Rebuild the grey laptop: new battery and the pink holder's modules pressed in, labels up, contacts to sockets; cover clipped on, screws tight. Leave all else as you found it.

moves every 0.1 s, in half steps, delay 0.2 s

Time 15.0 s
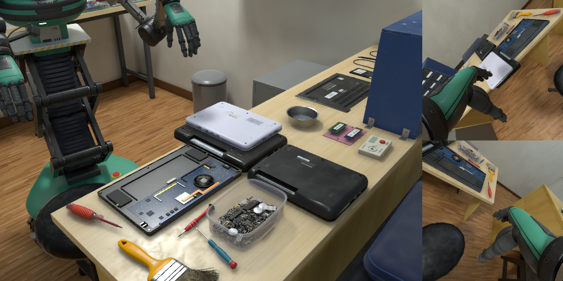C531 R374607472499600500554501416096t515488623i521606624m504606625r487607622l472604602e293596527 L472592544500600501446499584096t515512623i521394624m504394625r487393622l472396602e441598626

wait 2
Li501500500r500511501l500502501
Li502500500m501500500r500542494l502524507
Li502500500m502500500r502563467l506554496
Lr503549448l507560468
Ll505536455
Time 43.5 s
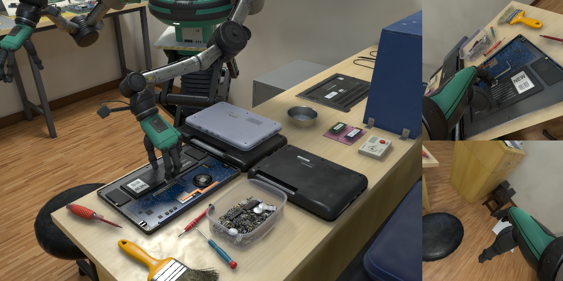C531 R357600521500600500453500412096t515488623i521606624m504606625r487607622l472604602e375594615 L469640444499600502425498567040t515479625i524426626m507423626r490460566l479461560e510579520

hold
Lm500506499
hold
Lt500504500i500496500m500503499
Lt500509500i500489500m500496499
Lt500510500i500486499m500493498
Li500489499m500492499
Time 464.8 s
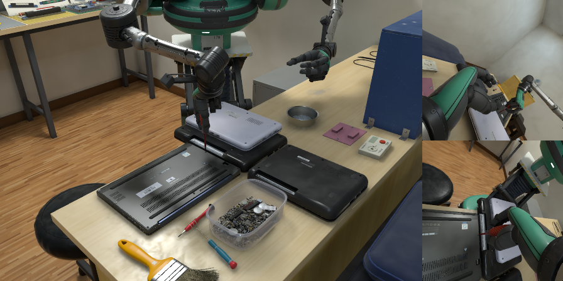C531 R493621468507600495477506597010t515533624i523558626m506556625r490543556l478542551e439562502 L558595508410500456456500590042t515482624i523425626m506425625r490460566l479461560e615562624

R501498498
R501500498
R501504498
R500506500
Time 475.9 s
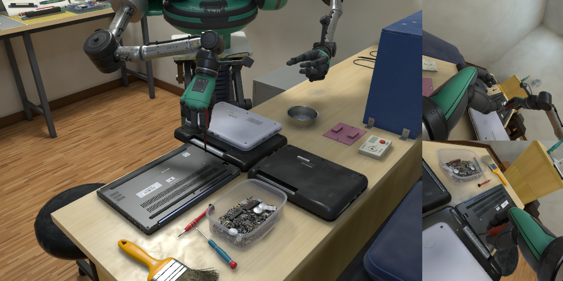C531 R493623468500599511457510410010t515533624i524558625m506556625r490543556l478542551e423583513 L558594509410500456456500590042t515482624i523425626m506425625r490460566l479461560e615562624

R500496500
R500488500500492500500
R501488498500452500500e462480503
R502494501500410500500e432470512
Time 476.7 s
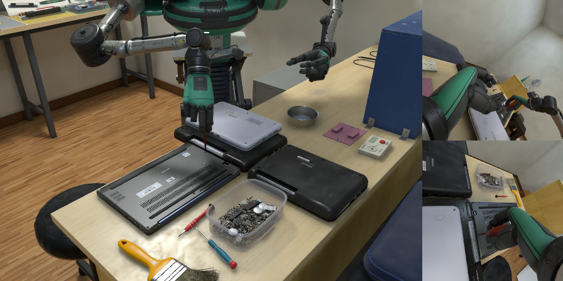C531 R493621468492599509517510402010t515533624i524558625m506556625r490543556l478542551e413578515 L558594509410500456456500590042t515482624i523425626m506425625r490460566l479461560e615562624

R503500503501384498500
R502496501500386497500
R500498500500388497500
R501496498501388498500
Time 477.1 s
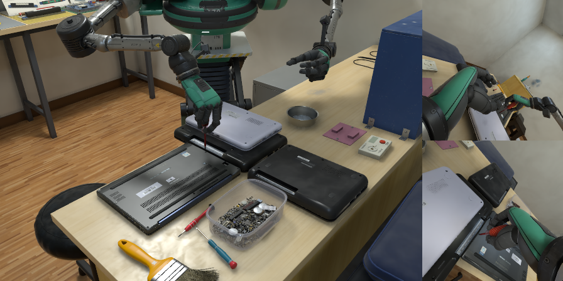C531 R493621468487599501585512448010t515533624i524558625m506556625r490543556l478542551e404572518 L558594509410500456456500590042t515482624i523425626m506425625r490460566l479461560e615562624

R500498500501386498500
R502498501501384498500
R500498503503382500500
R500498503503382500500
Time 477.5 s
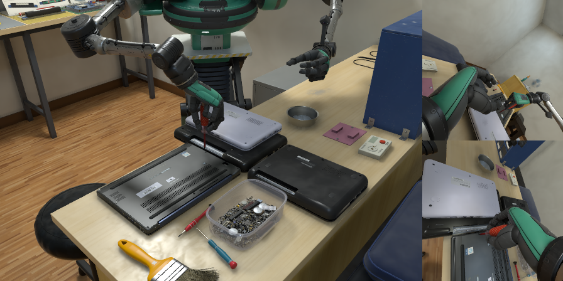C531 R493621468491599492596511526010t515533624i524558625m506556625r490543556l478542551e409572514 L558595508410500456456500590042t515482624i523425626m506425625r490460566l479461560e615562624

R499498502502382501500e583480464
R499500502502382501500t504516495
R497500500502382501500
R499500502502386501500e567458477
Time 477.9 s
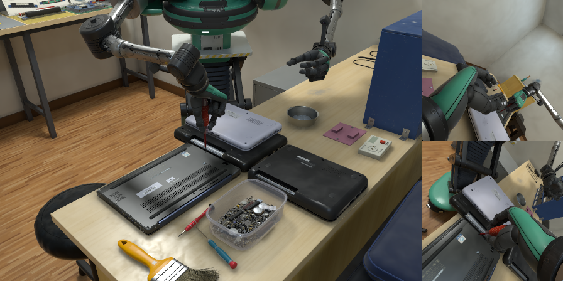C531 R494621468500599488543511590010t515533624i524558625m506556625r490543556l478542551e424570507 L558595508410500456456500590042t515482624i523425626m506425625r490460566l479461560e615562624

R499498502500420503500e542454483
R497498500500466503500
hold
hold
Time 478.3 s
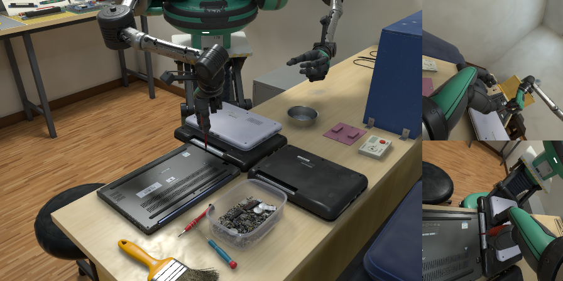C531 R494621468507599491478510597010t516533624i524558625m506556625r490543556l478542551e437563502 L558595508410500456456500590042t515482624i523425626m506425625r490460566l479461560e615562624

R500504500
R501506498
R500506500
R500502500
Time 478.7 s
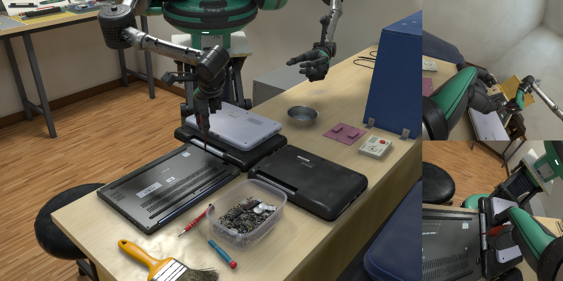C531 R493622468507599492477510597010t516533624i524558625m506556625r490543556l478542551e438562502 L558595508410500456456500590042t515482624i523425626m506425625r490460566l479461560e615562624

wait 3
R502500501
hold
Rt502516495
hold
hold
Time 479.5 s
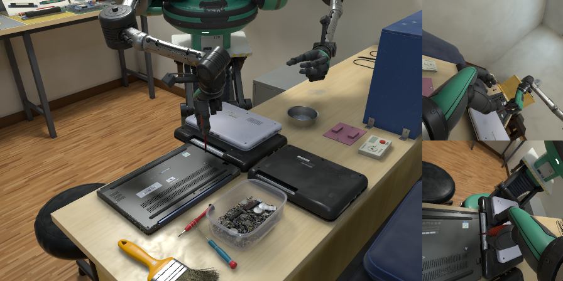C531 R494623468507599492478510597010t516533624i524558625m506556625r490543556l478542551e438563502 L558595508410500456456500590042t515482624i523425626m506425625r490460566l479461560e615562624

R500500500500508500500
R500502500500522500500
R502504501498538499500
R502504501498552499500
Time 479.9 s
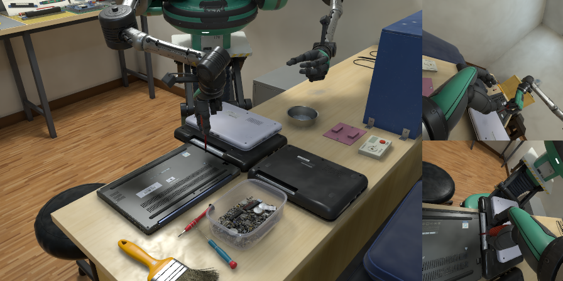C531 R494623468506599492480510597010t516533624i524558625m506556625r490543556l478542551e438563502 L558595508410500456456500590042t515482624i523425626m506425625r490460566l479461560e615562624

R500504500500568500500
R501504498500584500500
R500504497500596500500
R500504497500600497500
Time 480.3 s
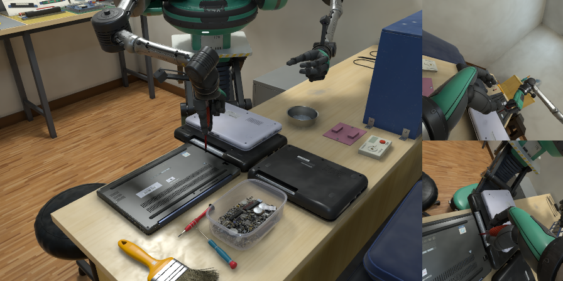C531 R494623469503599489516510598009t516533624i524558625m506556625r490543556l478542551e432565503 L558594509410500456456500590042t515482624i523425626m506425625r490460566l479461560e615562624

R498504499500602497500
R498504499500602500500
R497504497500600500500
R498504499498596499500
